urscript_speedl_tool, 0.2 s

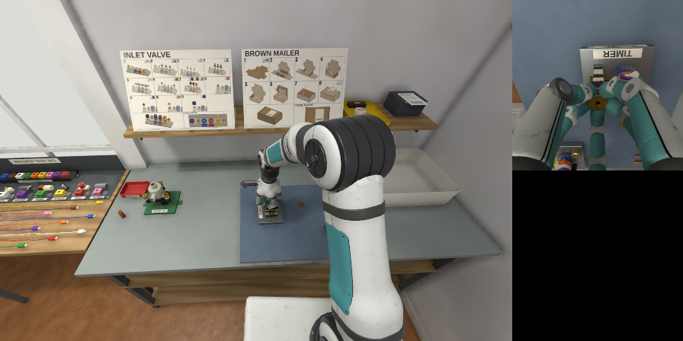R 50 714 523, 0 100 -1, 79 0 61, 16, tips 0 -16 146, 16 -5 146, 10 13 146, -10 13 146, -16 -5 146. Base. Camera 857, 0 71 71, 100 0 0

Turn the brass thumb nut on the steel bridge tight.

speedl(in_tool([-0.002, -0.002, 0.001, 0.00, 0.02, 1.94]), a=5)
rq_move(252)
set_thumb([0.000, 0.000, 0.000])
set_index([0.000, 0.000, 0.000])
set_middle([0.000, 0.000, 0.000])
set_ring([0.000, 0.000, 0.000])
set_little([0.000, 0.000, 0.000])
set_base([0.000, 0.000, 0.00])
